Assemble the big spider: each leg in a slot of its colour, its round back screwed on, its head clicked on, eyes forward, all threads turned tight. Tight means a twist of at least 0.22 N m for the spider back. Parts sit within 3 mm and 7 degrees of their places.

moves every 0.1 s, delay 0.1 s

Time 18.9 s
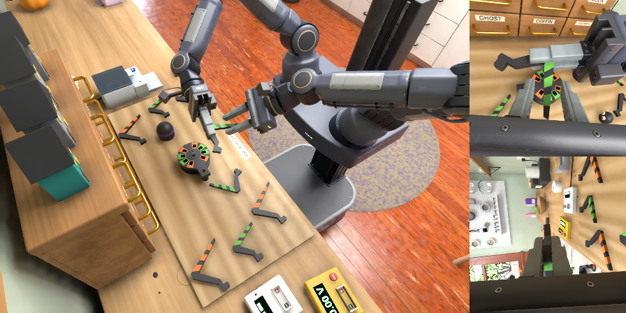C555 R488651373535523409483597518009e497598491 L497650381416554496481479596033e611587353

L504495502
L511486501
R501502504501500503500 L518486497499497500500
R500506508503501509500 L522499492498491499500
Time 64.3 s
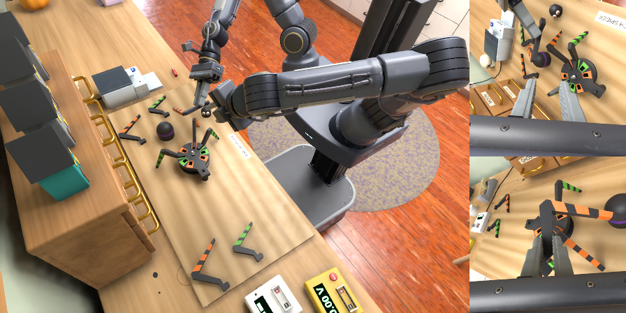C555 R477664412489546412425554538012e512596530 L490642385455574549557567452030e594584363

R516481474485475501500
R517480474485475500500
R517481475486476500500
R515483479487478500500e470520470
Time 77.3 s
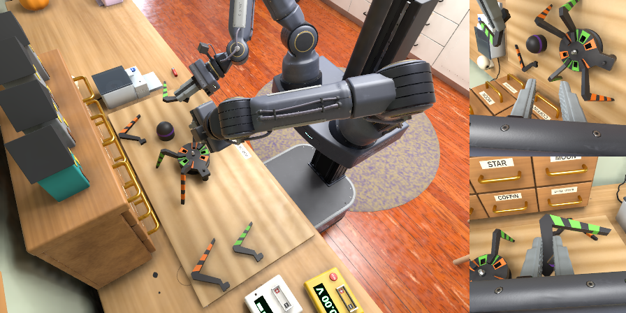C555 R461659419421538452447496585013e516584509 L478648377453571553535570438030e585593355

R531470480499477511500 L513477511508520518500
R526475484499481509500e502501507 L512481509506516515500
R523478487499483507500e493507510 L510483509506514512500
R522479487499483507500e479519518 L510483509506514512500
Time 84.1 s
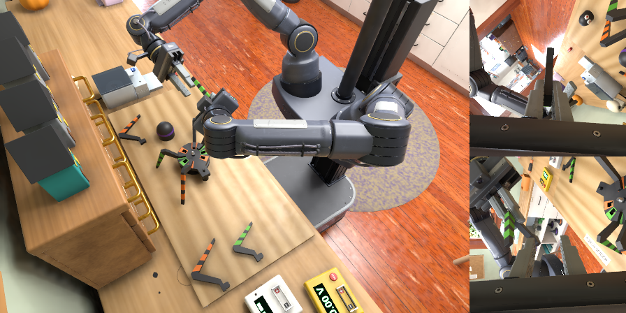C555 R471645410565536433459591508032e494602498 L488641396489545589426556463009e574612345

L504517502486519516500
L504516501487519516500
R501501502 L503517500487519516500
L503517500487519516500
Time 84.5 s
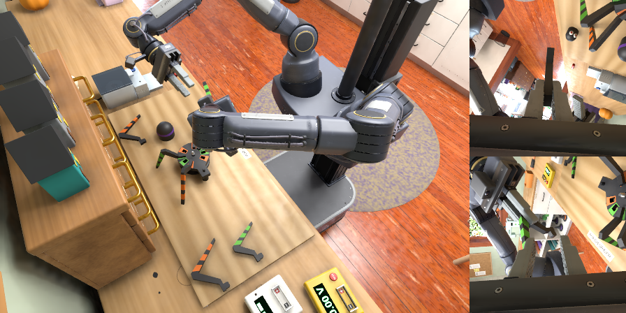C555 R471645410566535434460591508032e494603497 L489648396500560580407529479009e568613348

L503517500487519516500
L503516500487519516500
L503516500486519516500
L502516500486520516500
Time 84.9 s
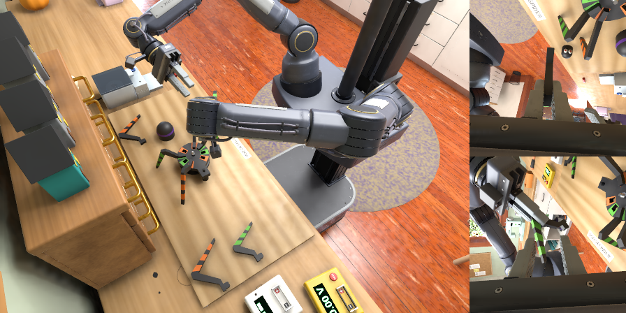C555 R471645410566535434460591508032e494603497 L490654395505574567400505503009e566612351

L501517500486520516500
L501516499487519516500
L501515499487519516500
L500515499487519517500e502503496
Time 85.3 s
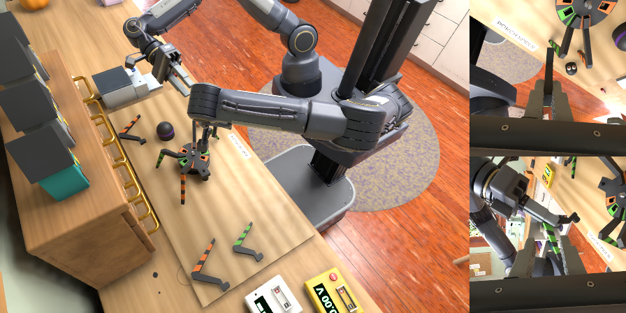C555 R471645410566535434460591508032e494603497 L490662394503588547408483536009e566609352

L500516500487519517500
L500516499487519516500
L500515499487519516500
L499514499487519516500
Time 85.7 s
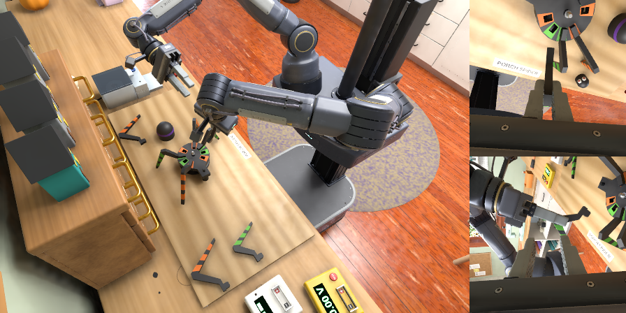C555 R471645410566535434460591508032e494603497 L490668393493594533425473560009e569607352

L499514499487520517500
L498514499487520517500
L498515500487519516500
L498517500487519516500
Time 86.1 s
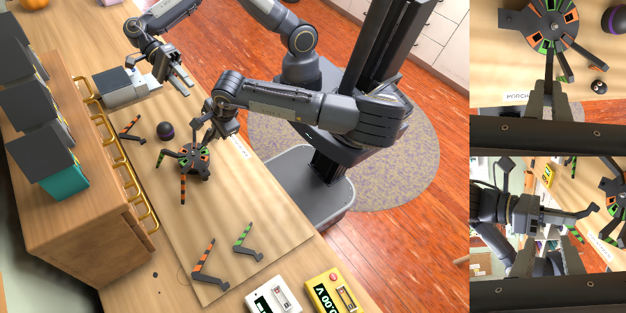C555 R471645410566535434460591508032e494603497 L489674392476595518456473586009e573605351

L499520501489515513500
L500522501494509508500
L500519502498504503500
hold
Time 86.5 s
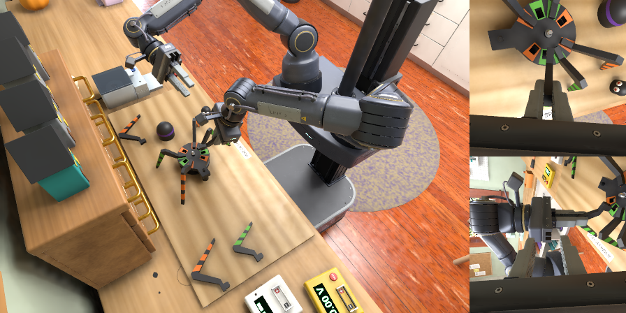C555 R471645410566535434460591508032e494603497 L488682391468594514470476592009e574605349

hold
hold
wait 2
L501504501
L501507500499499501500
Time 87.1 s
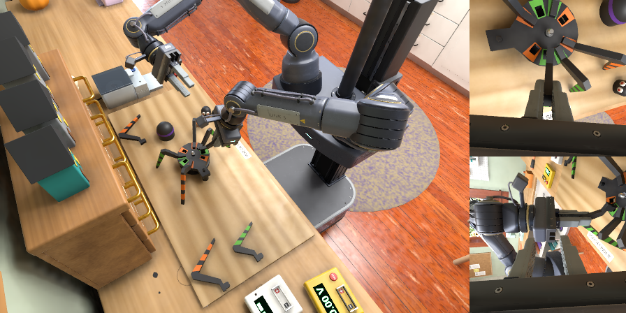C555 R471645410566535434460591508032e494603497 L488683391468594514470476592009e574606349

L501507501
L501504502
L501503502
L501502501
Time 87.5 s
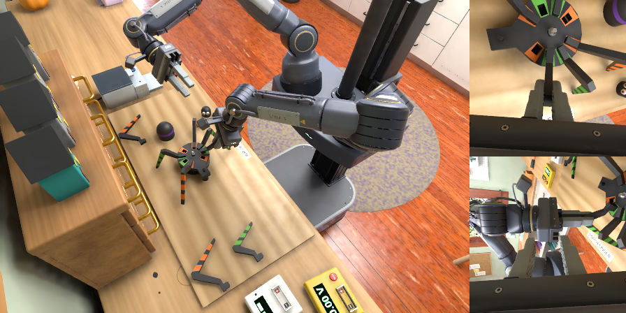C555 R471645410566535434460591508032e494603497 L489684391467594513469476592009e574606349

L501502500
hold
L500501501498500499500
L500501501496500498500
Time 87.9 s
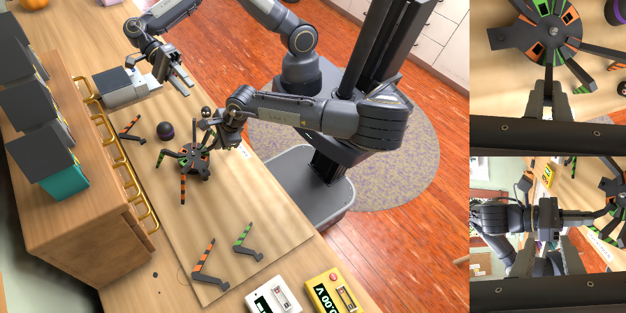C555 R471645410566535434460591508032e494603497 L489685391467594514470476592009e574606349

L500502502492500497500
L500503504489500497500e486502509
L499504506488500497500
L499505506489500496500
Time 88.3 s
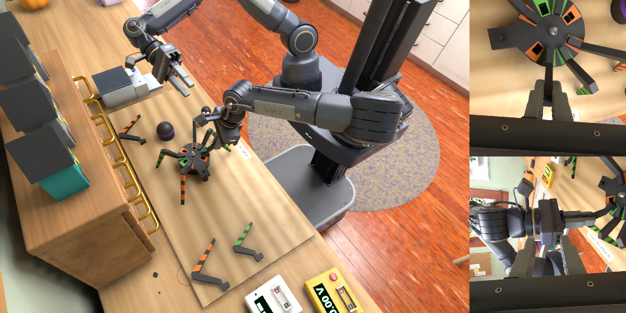C555 R471645410566535434460591508032e494603497 L489685391471596502469488594009e569604355

L499505505492500497500
L500505504495500498500
L500504503497500499500
L500504503
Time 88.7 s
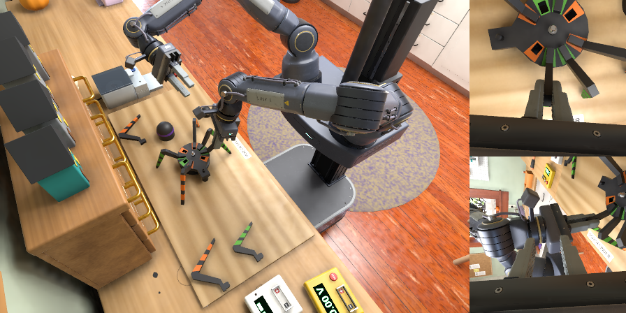C555 R471645410566535434460591508032e494603497 L488687392475596491468501595009e565604359

hold
hold
L500504502501500500521
hold
hold
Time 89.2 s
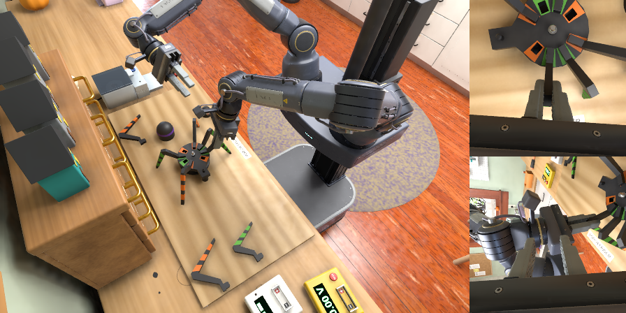C555 R471645410566535434460591508032e494603497 L488687392475596491468501595009e565604359

hold
hold
hold
L502494502
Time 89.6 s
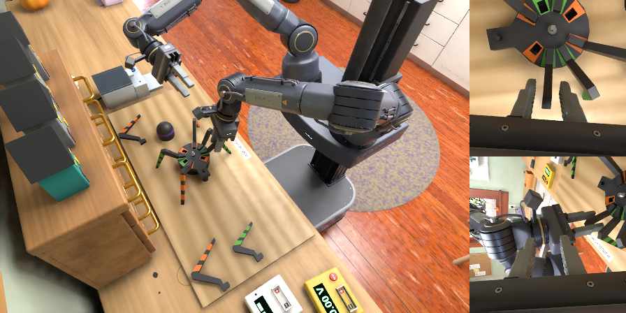C555 R471645410566535434460591508032e494603497 L488688393475596491468500595030e564604359

L504483503
L504472496499498501500
L503466483497495503500
R503500495 L500469467495491505500
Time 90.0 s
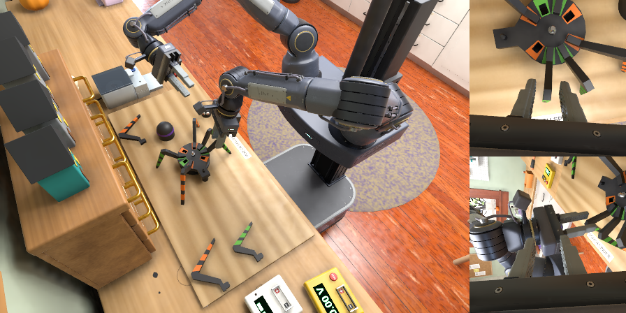C555 R471645410566535434460591508032e494603497 L489678390473596489465501594030e570599359

R507500483499500500500 L498476453494487507500
R512501468 L496485444493485509500
R516501456 L496492441492484510500e515500488
R516500455e497508458 L496496442492484509500e510504489
